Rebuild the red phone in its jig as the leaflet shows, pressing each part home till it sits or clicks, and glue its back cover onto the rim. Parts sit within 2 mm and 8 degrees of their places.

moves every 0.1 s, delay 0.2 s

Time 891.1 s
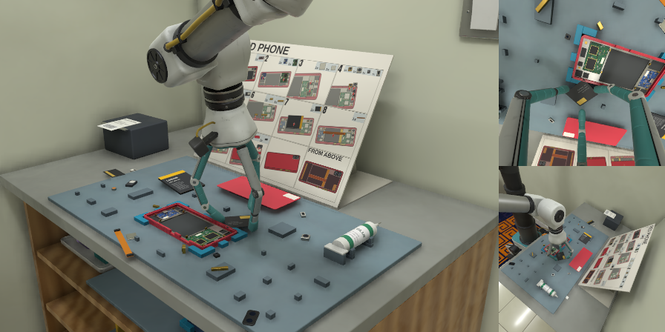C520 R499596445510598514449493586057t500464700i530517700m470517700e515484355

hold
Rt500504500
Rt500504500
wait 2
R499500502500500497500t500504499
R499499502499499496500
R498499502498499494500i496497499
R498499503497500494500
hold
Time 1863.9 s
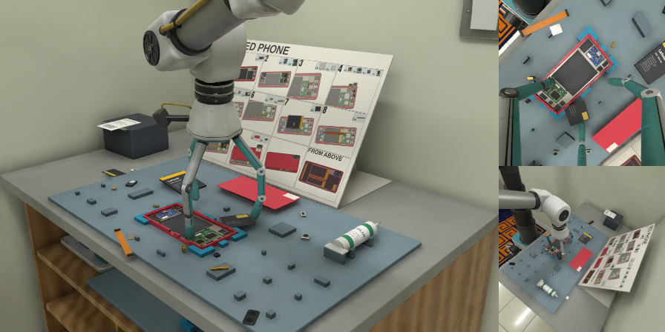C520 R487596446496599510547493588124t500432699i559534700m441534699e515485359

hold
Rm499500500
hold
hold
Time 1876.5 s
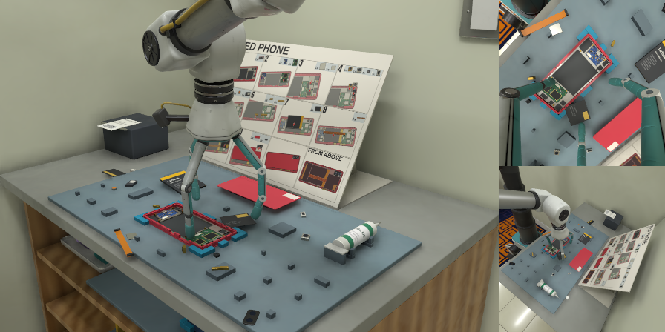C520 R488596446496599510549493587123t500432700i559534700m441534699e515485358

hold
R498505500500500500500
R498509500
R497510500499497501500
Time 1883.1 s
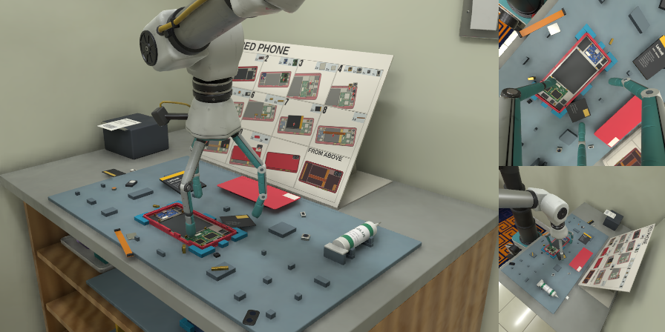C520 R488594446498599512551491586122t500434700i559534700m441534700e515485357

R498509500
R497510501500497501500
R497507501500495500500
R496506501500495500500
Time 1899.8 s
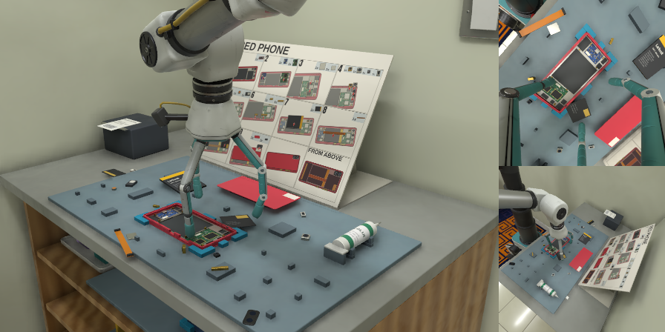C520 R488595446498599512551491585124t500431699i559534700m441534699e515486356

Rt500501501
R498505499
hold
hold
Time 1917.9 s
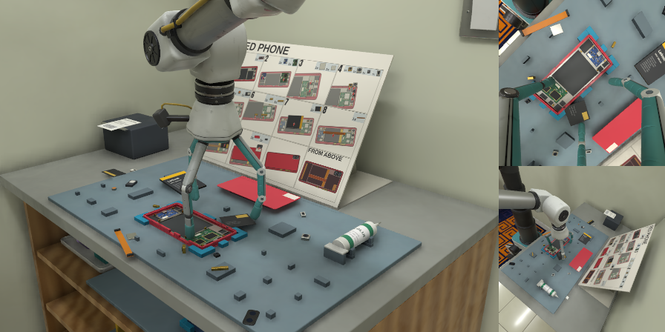C520 R487596446495599510547493588124t500431699i559534700m440534699e515485358

Rt500501501
hold
hold
hold
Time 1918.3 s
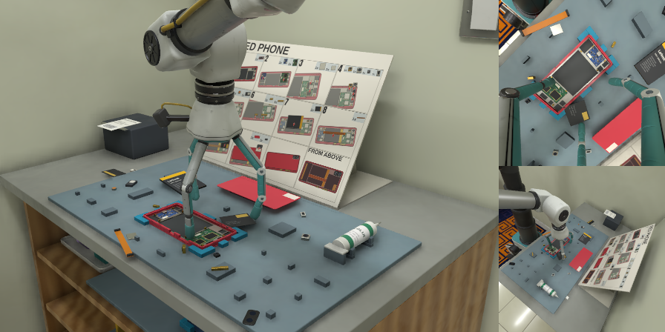C520 R487596446495599510547493588124t500431700i559534700m440534699e515485358

Rm501500500
hold
Rt500501500
hold
R499504499
R500500498502503498500
R501495497502505498500m500500501
R501494497502505498500
hold
Rt500499500
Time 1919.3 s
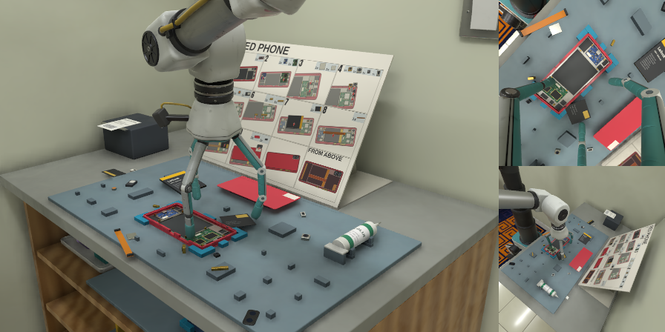C520 R488595446497599511550492586123t500432700i559534700m441535700e515485358

hold
R498505500
R498509500
R498509500500500501500
R499505500
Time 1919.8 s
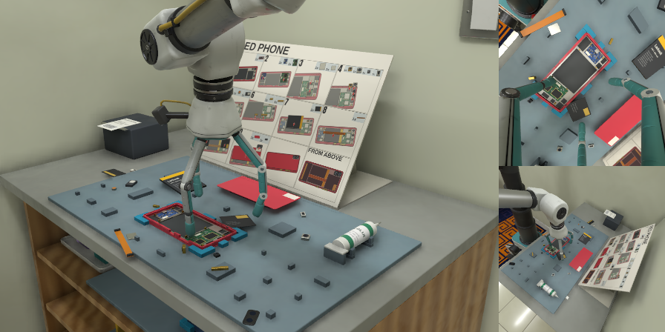C520 R488594446498599512551491585124t500432700i559534700m441534700e515485356

Rm500500499
hold
hold
hold
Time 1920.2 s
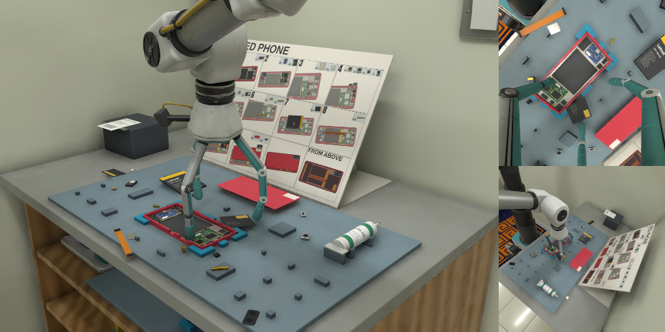C520 R488596446496599511551492586124t500431700i559534700m441534700e515486357

R497505500501497499500t500501500
R496505501501495499500
R496505501501495499500
R497505500
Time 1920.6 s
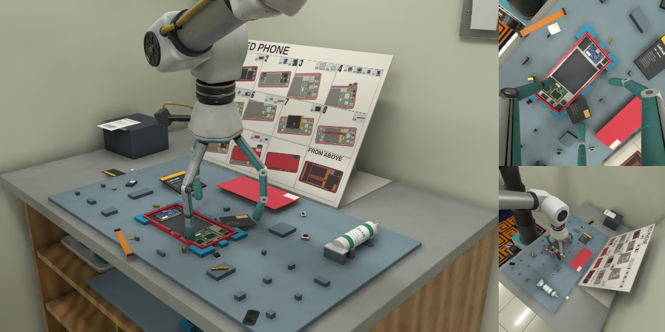C520 R488596446496599511551493586124t500431699i559534700m441534699e515486357

Re500500503
hold
hold
hold
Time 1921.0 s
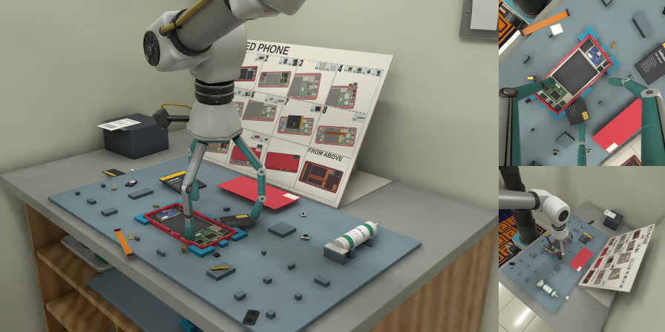C520 R487596446495599510547493588124t500431699i559534700m441534699e515485358

hold
Rt500501501
hold
hold
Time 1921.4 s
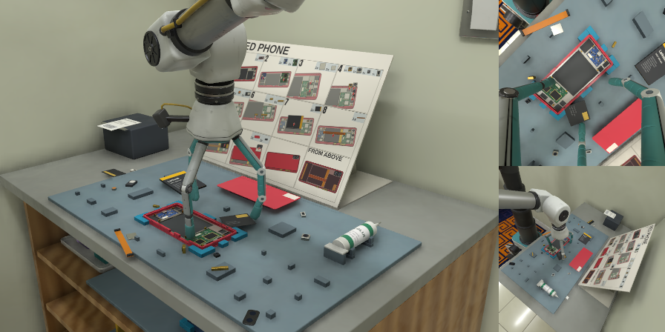C520 R487596446495599510547493588124t500432699i559534700m441535699e515485359

Rm500499501
hold
hold
Rm501499500
Rt500501501
hold
Rm501499500
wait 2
Rm501499500
hold
R499504499
R500499498502503498500
R501495497502506498500
R501494497m501499500
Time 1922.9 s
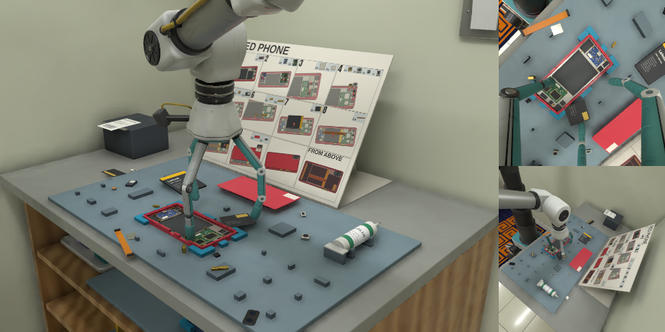C520 R487596446495599510547493588124t500431700i559534700m441534700e515485359

hold
Rt500499499m500501500
R498500500
R498505500
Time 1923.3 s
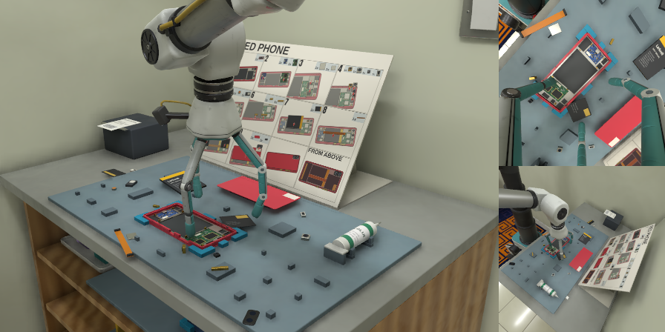C520 R488594446497599511551492586123t500432700i559534700m441534700e515484357

R498509500m499500500
R497510501500497500500
R496507502500495500500
R496506501500495500500
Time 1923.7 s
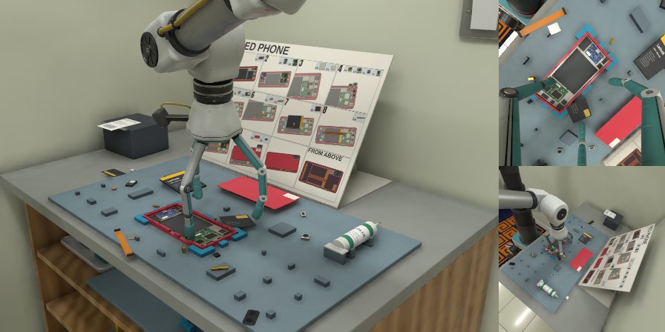C520 R488595446497599512551491585124t500431699i559534700m441534700e515485357

Rt500501501
hold
hold
Rt500501501
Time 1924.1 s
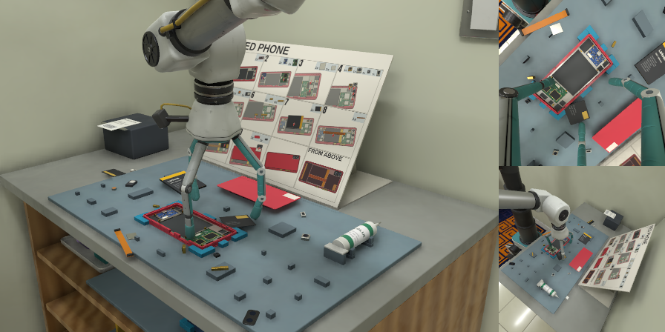C520 R487596446496599510547493588124t500431699i559534700m441534700e515485359

hold
hold
hold
hold
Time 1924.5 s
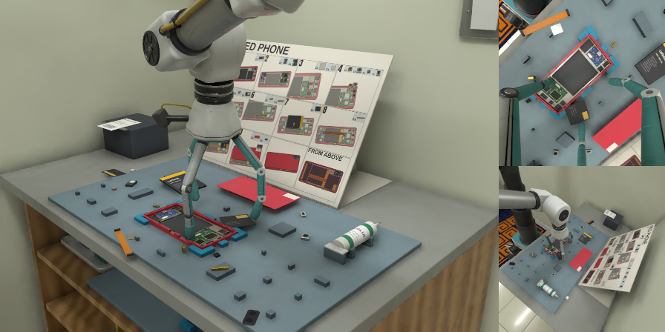C520 R487596446496599510547493588124t500431699i559534700m441534700e515485359

hold
hold
hold
Rt500501501
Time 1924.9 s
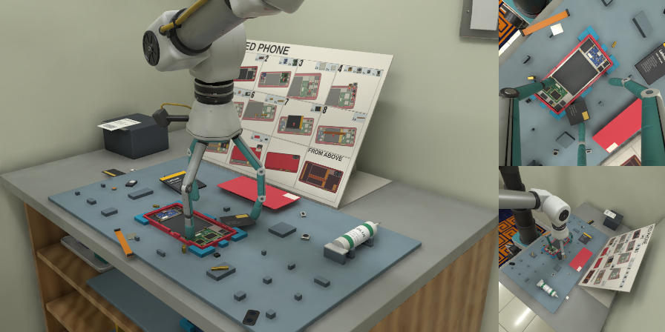C520 R487596446496599510547493588124t500431699i559534700m441534700e515485359

hold
hold
hold
hold
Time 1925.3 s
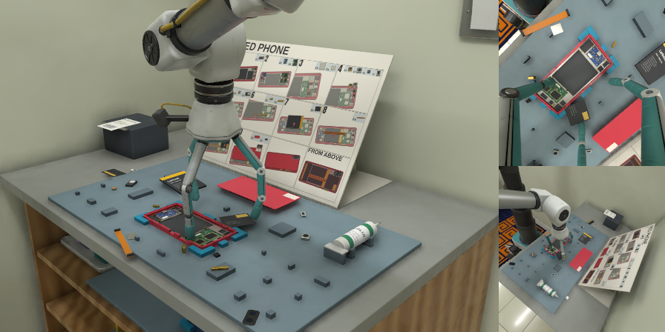C520 R487596446496599510547493588124t500431700i559534700m441534700e515485359

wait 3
Rm501499500
R499504499t500502500
R500499498503503499500
R501495497503505498500
R501494497503505498500
R499495498t500499500
hold
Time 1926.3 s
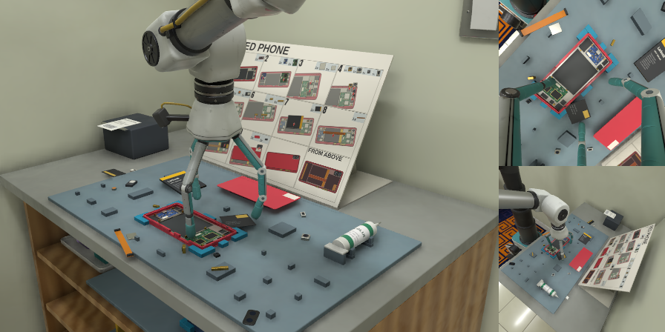C520 R488595446497599511550492586122t500433700i559534700m441534699e515485358

R498500500500501500500
hold
hold
hold
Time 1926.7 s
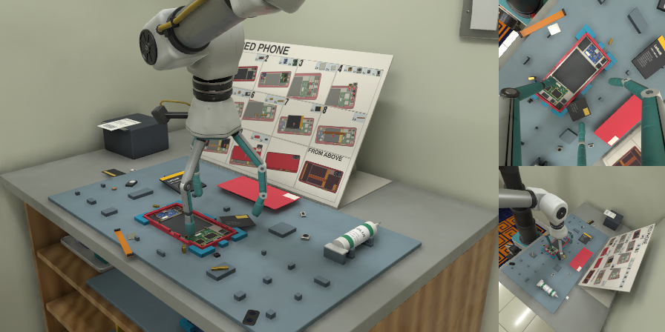C520 R488594446498599512551490585123t500432700i559534700m441534699e515485356

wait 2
R498505500
R498509500499499501500
R497510500499497501500
R497507501500494500500
R497506501
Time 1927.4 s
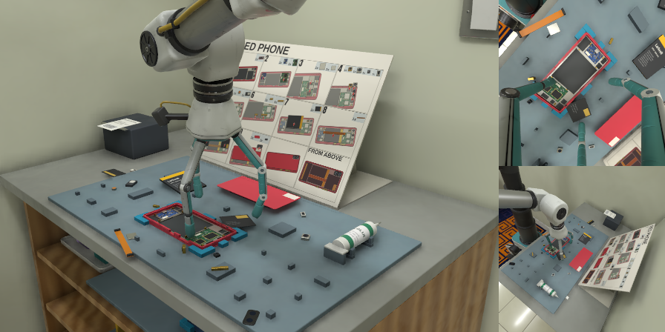C520 R488595446497599512552491585123t500432700i559534700m441534699e515485357

hold
R498505499501499499500
hold
hold
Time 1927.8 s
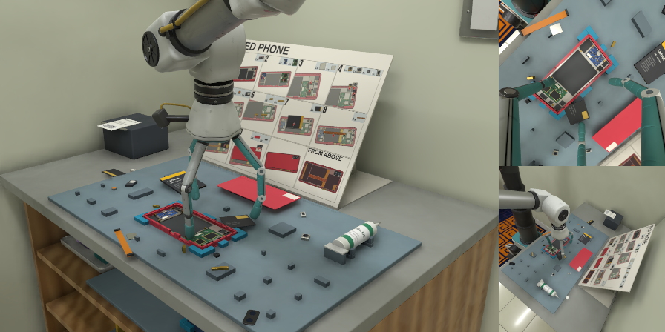C520 R487596446496599511547493588124t500431699i559534700m441534699e515485358

hold
hold
hold
hold
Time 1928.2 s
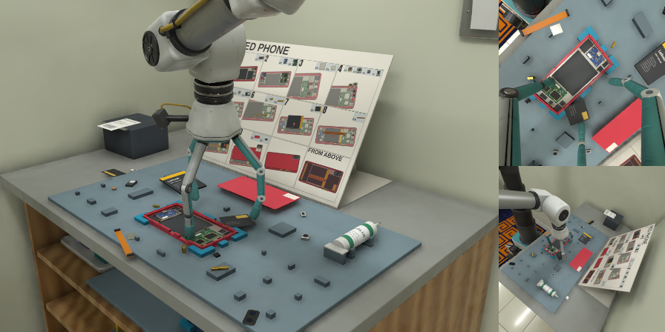C520 R487596446496599510547493588123t500432699i559534700m441534699e515485359

hold
hold
hold
Rt500500501m499500500
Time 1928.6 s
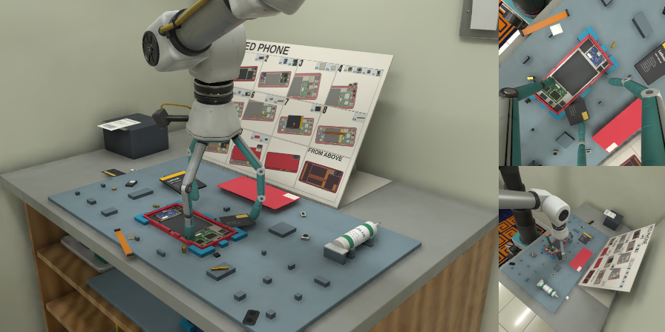C520 R487596446496599510547493588123t500432699i559534700m441534699e515485359

hold
Rm499501500
hold
hold
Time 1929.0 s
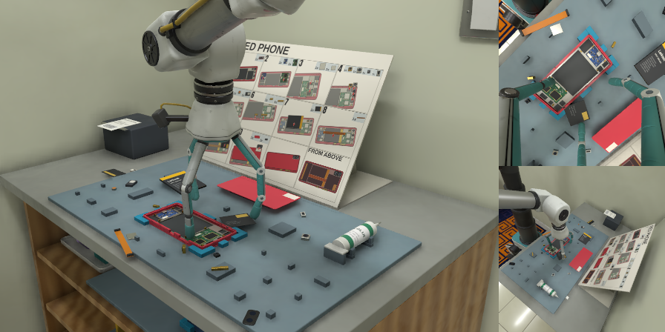C520 R487596446496599510547493588124t500431700i559534700m441534699e515485359

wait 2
Rm501500500
hold
R499504498
R500500497502503499500
R501495497502505498500
R501494497502505498500m500499500
hold
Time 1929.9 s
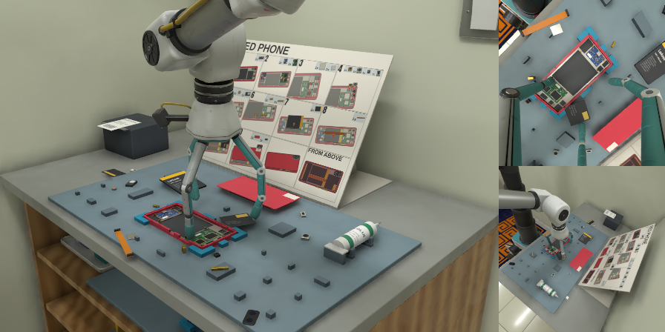C520 R487595446496599510548493587124t500432700i559534700m441535699e515485358

Rt500500499
hold
R499505500
R499509500500500501500e500500505
R497510501500497501500
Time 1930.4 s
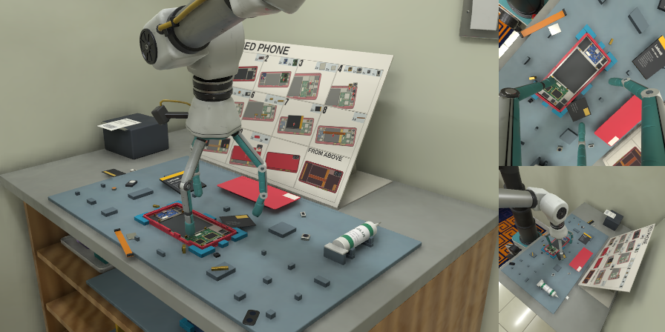C520 R488594446498599512551491585124t500432699i559534700m441534699e515485356

R496507502500495501500
R496505501500495500500
R497505500t500501501
R498505500501499499500
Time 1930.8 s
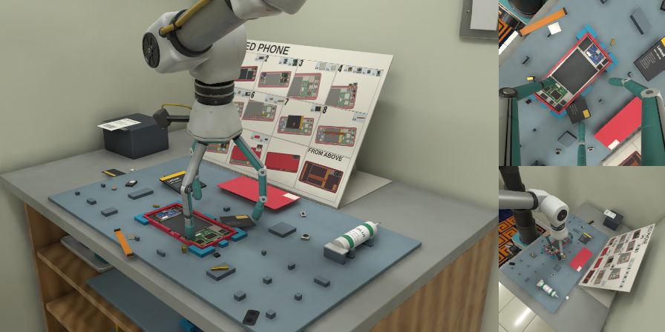C520 R488596446496599511549492587124t500431699i559534700m441534699e515485358

hold
Rt500501501
hold
hold
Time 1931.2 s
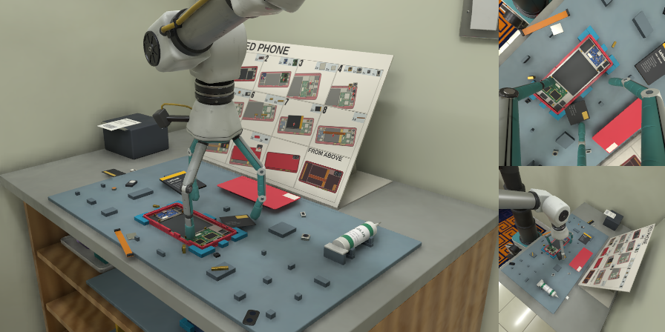C520 R487596446495599510547493588124t500431699i559534700m441534699e515485359

hold
Rt500502501
hold
hold
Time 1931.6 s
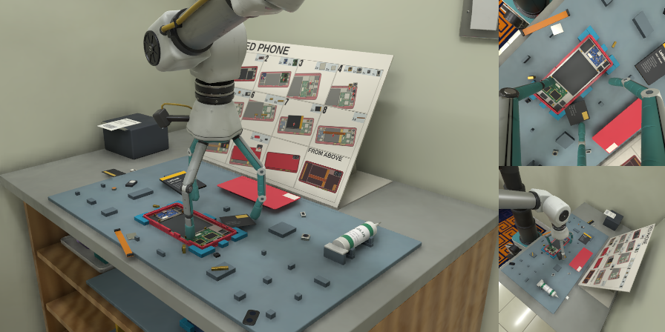C520 R487596446495599510547494588124t500431699i559534700m441534699e515485359

hold
hold
hold
hold
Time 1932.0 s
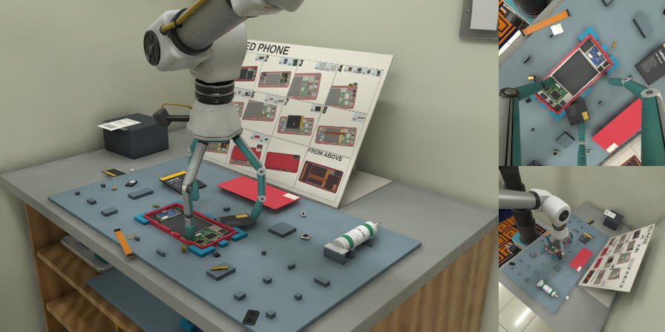C520 R487596446495599510547494588124t500431700i559534700m441534699e515485359

hold
hold
hold
Rt500503501
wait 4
R500499498502503498500
R501494497503506498500
R501494497503506498500m501500501
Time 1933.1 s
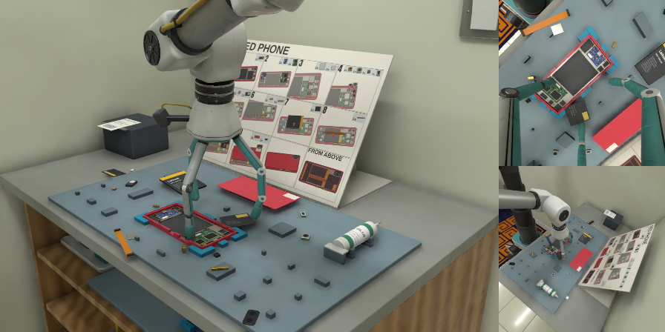C520 R487596446495599510547494588124t500431700i559534700m440534699e515485359

R500495498t500500499m501500500
Rt500498499
hold
R498505500500500500500m499500500
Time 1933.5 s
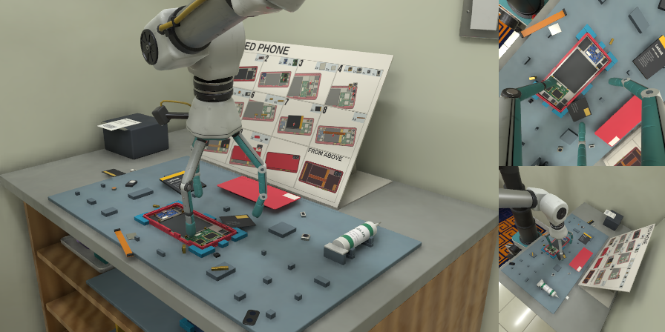C520 R488594446498599512551491585122t500434700i559534700m441534700e515484356

R498509500
R497510501499497501500
R496507502499494500500
hold
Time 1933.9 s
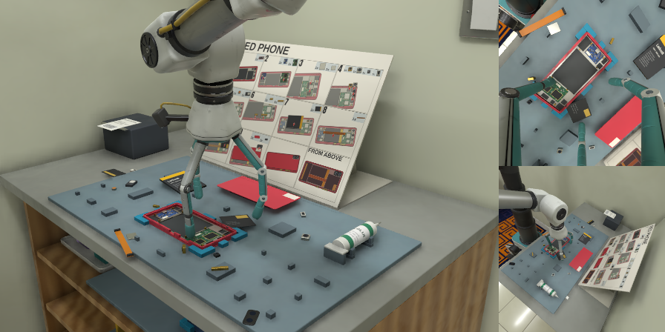C520 R488595446497599512551491585124t500432699i559534700m441534700e515485356

hold
hold
hold
Rt500500501
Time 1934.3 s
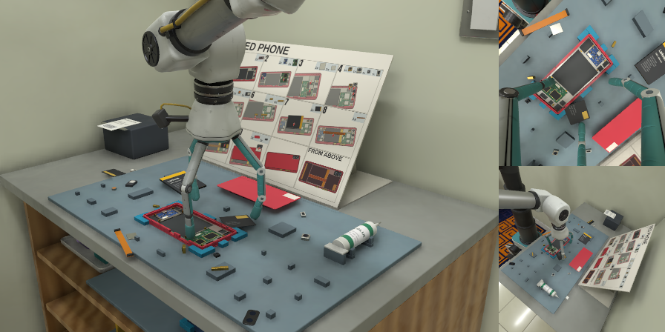C520 R487596446496599510547493588124t500432699i559534700m441534700e515485359

hold
hold
hold
hold
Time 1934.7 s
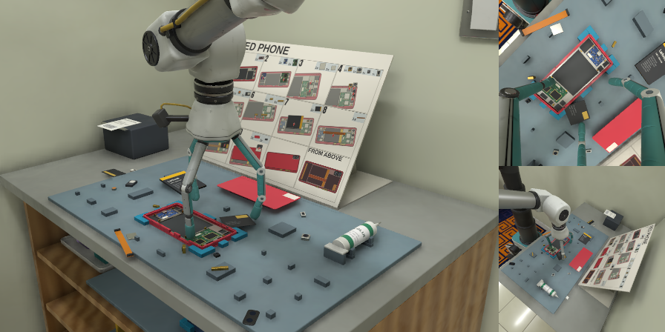C520 R487596446496599510547493588124t500432699i559534700m441534700e515485359

hold
hold
hold
hold
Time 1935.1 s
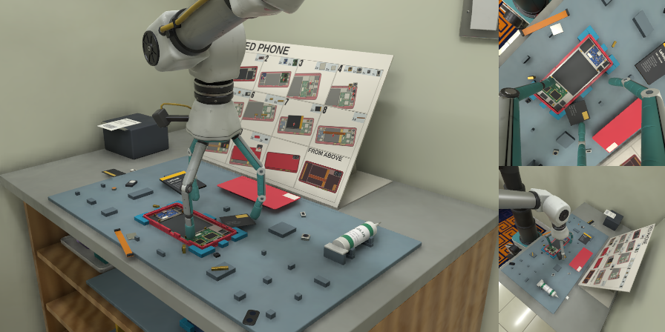C520 R487596446496599510547493588124t500432700i559534700m441534700e515485359

hold
hold
hold
hold
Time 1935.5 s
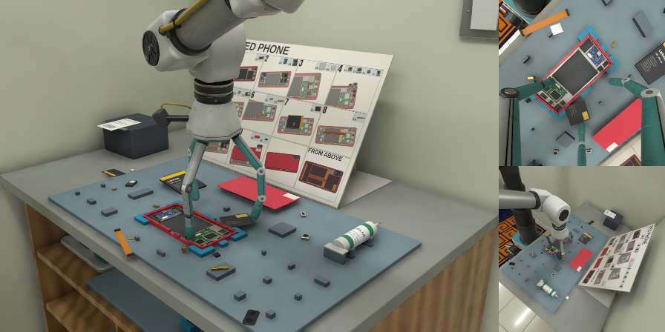C520 R487596446496599510547493588124t500432700i559534700m441534700e515485359

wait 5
R500499498502503499500
R501494497503505499500
R501494497503505499500t500499500
R500495498502503499500
hold
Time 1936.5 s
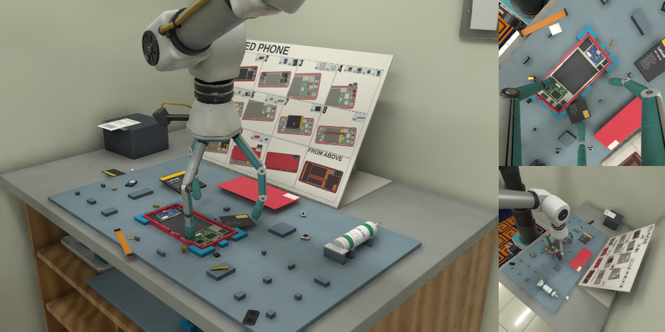C520 R488595446497599511550492586124t500432700i559534700m441534700e515485358

R498500500t500501500
R498505500
R498509499
R497510500499497500500
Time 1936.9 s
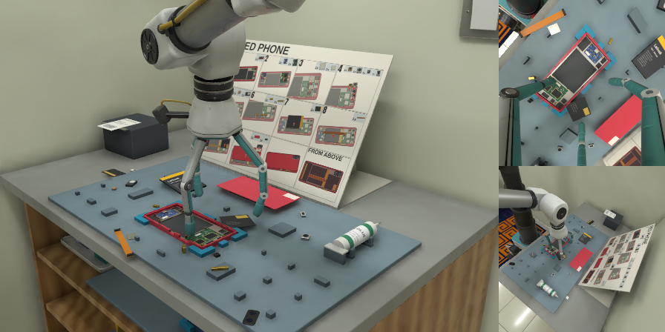C520 R488594446497599512551491585124t500431700i559534700m441534700e515485356

R496507501499494500500
hold
hold
R498505499
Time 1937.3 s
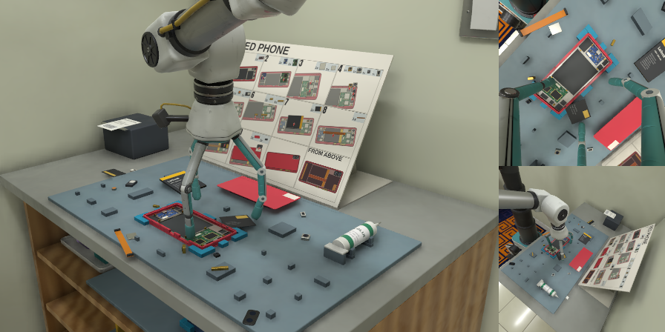C520 R487596446496599511548492587124t500432699i559534700m441534700e515485358

hold
Rt500499500
hold
hold
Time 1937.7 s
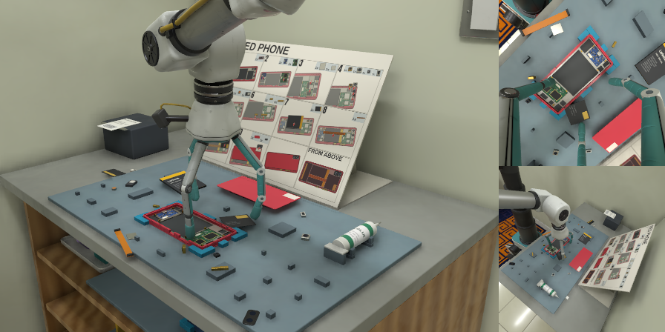C520 R487596446496599510547493588124t500432699i559534700m441534700e515485359

hold
hold
hold
Rt500499501
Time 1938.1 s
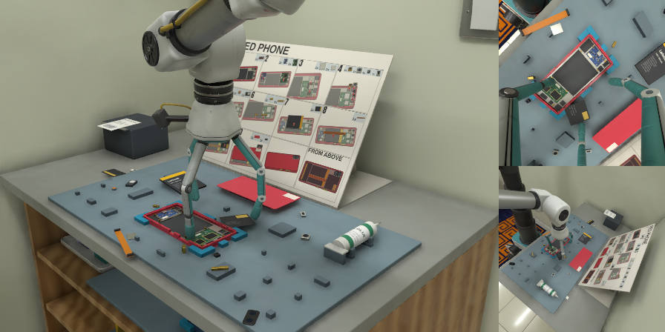C520 R487596446496599510547493588124t500432699i559534700m441534700e515485359

hold
hold
hold
hold
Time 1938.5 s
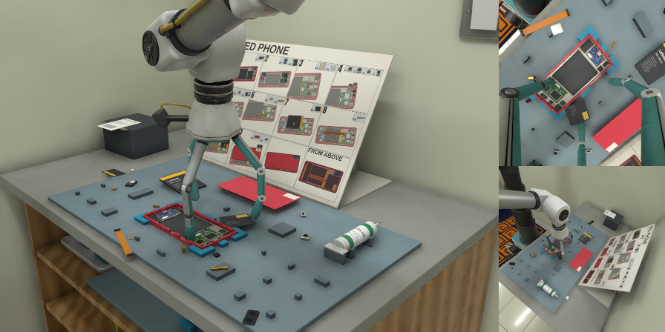C520 R487596446496599510547493588124t500432700i559534700m441534700e515485359

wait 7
R499504498
R500499498502503499500
R501494497503505499500
R501494497503505499500
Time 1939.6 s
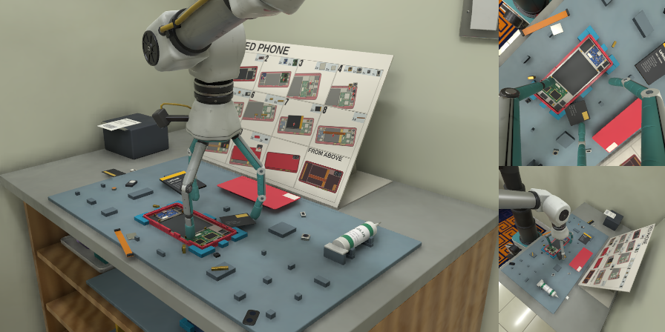C520 R487596446496599510547493588124t500432700i559534700m441534700e515485359

R500495498502503499500
Rt500501500
R498500500
R498505500e500499506
